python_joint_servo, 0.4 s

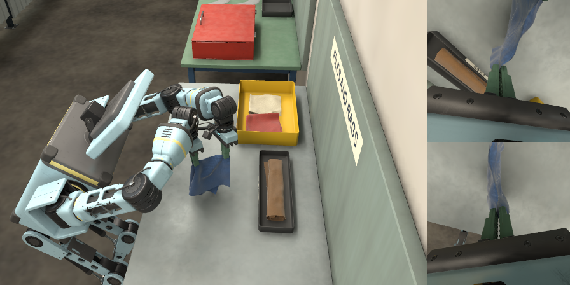R joints 149 11 -83 83 106 -104 40, 503 -11 199, 12 -2 -99, 55 -83 9, 5. L joints 145 5 -84 49 104 -105 -97, 612 38 196, 3 -8 -100, -57 82 -8, 2. Torso joints 298. Base. Camera 706 -1136 1276, -9 75 -65, 100 9 -3
right.servo_j([2.607, 0.192, -1.447, 1.442, 1.858, -1.807, 0.707])
right.gripper.move(0.005)
left.servo_j([2.534, 0.079, -1.465, 0.863, 1.808, -1.831, -1.690])
left.gripper.move(0.002)
torso.move(0.298)
base.move(0.000, 0.000, 0.000)

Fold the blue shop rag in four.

right.servo_j([2.638, 0.199, -1.429, 1.395, 1.828, -1.825, 0.386])
right.gripper.move(0.007)
left.servo_j([2.599, 0.150, -1.498, 0.969, 1.854, -1.785, -1.382])
left.gripper.move(0.000)
torso.move(0.297)
